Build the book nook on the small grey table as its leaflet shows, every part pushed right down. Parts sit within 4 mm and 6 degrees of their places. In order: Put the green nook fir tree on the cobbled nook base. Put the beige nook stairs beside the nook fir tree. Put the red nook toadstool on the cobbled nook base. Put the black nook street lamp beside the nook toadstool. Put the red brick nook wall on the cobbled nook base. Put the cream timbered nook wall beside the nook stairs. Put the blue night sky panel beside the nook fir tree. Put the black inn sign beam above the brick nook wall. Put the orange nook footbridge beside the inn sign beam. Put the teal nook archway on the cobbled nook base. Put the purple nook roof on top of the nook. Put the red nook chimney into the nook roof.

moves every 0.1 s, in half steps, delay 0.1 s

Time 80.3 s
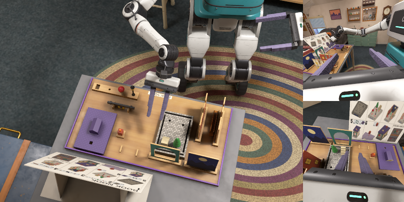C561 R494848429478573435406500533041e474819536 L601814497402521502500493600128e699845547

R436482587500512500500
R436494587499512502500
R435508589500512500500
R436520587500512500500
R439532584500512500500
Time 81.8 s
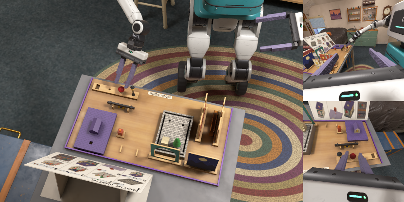C561 R460868473464571439414500550041e453800579 L601814497402521501500493600128e700845547

hold
hold
R498514496
R495528491
R493538486
R493538486
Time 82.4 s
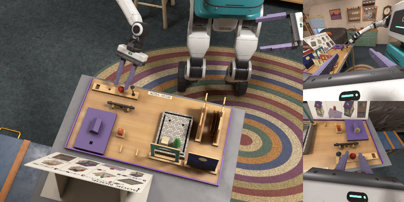C561 R459872471464571439414500550041e453804578 L601814497402521501500493600128e700845547

R495532491
R497522495
hold
R500502500
hold
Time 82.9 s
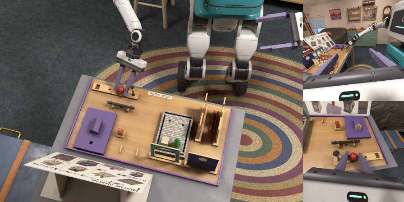C561 R458878470464571439414500550041e454808577 L601814497402521501500493600128e700845547

R498500499500500500460
hold
hold
hold
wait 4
R500486500
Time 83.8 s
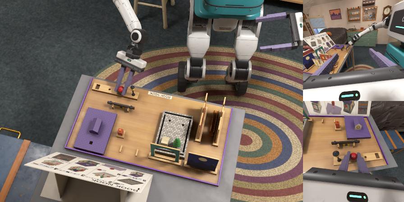C561 R458878469464571439414500550027e454808577 L601814497402521501500493600128e700845547

R500470500
R500448500
R503428500
R505410497
R516404490501498498500
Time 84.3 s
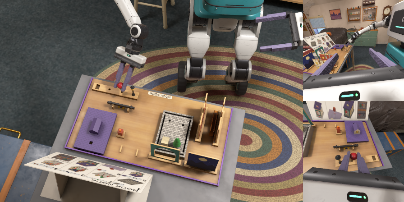C561 R458865469464571439414500550027e453801578 L601814497402521502500493600128e700845547

R541420472500492500500
R569446453500486500500e510538454
R587470442500482500500
R593486439500480500500
R596496439498478499500
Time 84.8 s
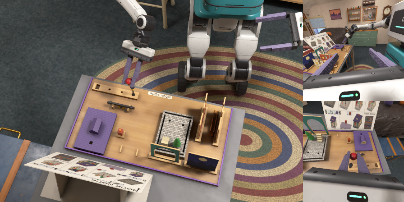C561 R474849459472571436408500540027e457811565 L601814497402521501500493600128e700845547

R595498438498476499500
R595500438497476500500
R598500438497476500500
R596500439500476500500
R595500441500478500500
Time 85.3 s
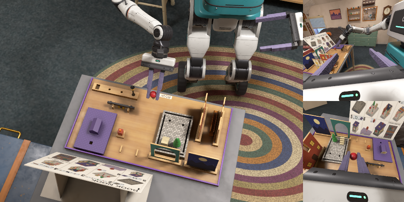C561 R500849442486571431402500519027e468821545 L601814497402521501500493600128e700845547

R595506441498480499500
R594514442498480499500
R580534449498482499500
R562554463498486499500
R534570481e519522495
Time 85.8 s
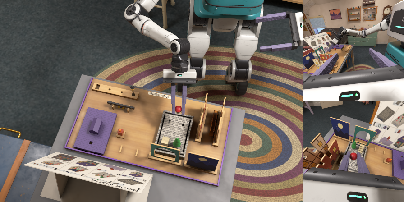C561 R524854427499571430400500502027e482826532 L601814497402521501500493600128e700845547

R509572495
R497556500
R499538502500500500500
R500518500
hold
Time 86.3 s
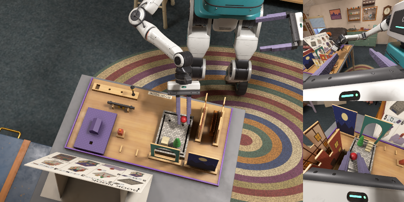C561 R527868425501571429400500500027e483830533 L601814497402521501500493600128e700845547

R499502502
hold
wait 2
R500500500
R502504501
R502508501
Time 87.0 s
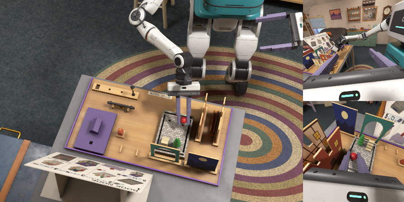C561 R527869425500571429400500500027e483830534 L601814497402521501500493600128e700845547

R502510501
R500510500
R500512500
R500512500
R500512500
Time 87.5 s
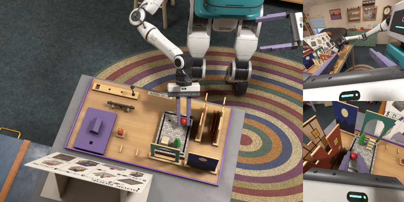C561 R527872425500571429400500500027e483831534 L601814497402521501500493600128e700845547

R500514500
R500518503
R502512501
R502512501
R502514501
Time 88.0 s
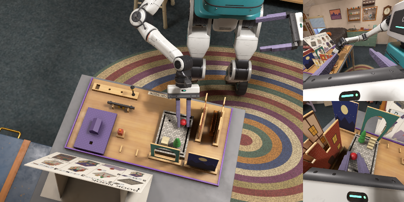C561 R527874425500570429400500500027e484832535 L601814497402521502500493600128e700845547

R502516501
hold
hold
R500508503503500500515
R500502503
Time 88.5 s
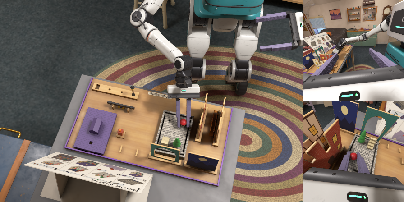C561 R527874425500570429400500500027e484832535 L601814497402521501500493600128e700845547

R500500503
hold
hold
hold
hold
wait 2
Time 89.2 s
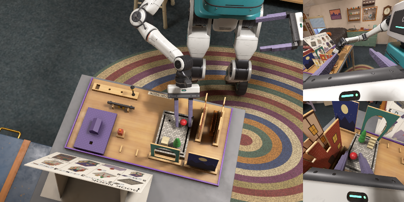C561 R527874425500571429400500500042e484832535 L601814497402521502500493600128e700845547

R501484506
R500466513
R495448522
R483440533500502500500
R458446548500510500500
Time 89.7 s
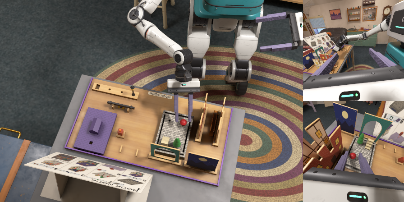C561 R525864430500570429400500500042e480829536 L601814497402521502500493600128e700845547

R432462561500518500503
R419478568500524500500
R413484568503528500500
R410486569503530500500
R410488569500532500500
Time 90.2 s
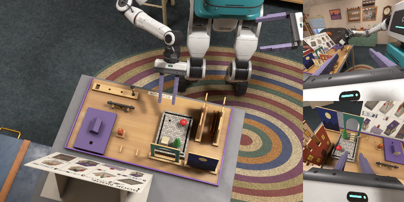C561 R504856448485571431402500522045e467824551 L601814497402521502500493600128e700845547

R410488569500532500500e460464555
R410488569502532501500
R410490569502528501500
R416494565503524500500
R430506548500516500500
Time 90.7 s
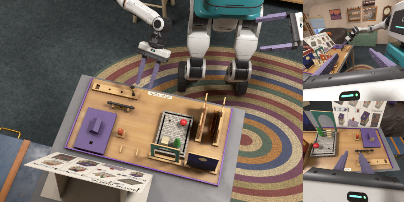C561 R481853467467571437412500547045e457812567 L601814497402521502500493600128e700845547

R449520528500508500500
R470526509502504501500
R487524497
R497516495
hold
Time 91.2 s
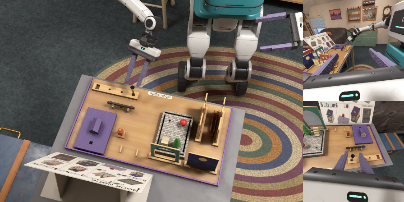C561 R473859469464571439414500550045e455809573 L601814497402521502500493600128e700845547

R500502500
hold
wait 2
R498514496
R496530489
R495540488
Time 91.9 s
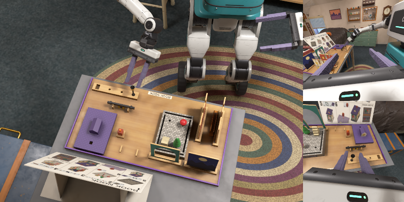C561 R473862468464571439414500550045e455811572 L601814497402521501500493600128e700845547

R493540486
R493532489
R495524493
hold
hold
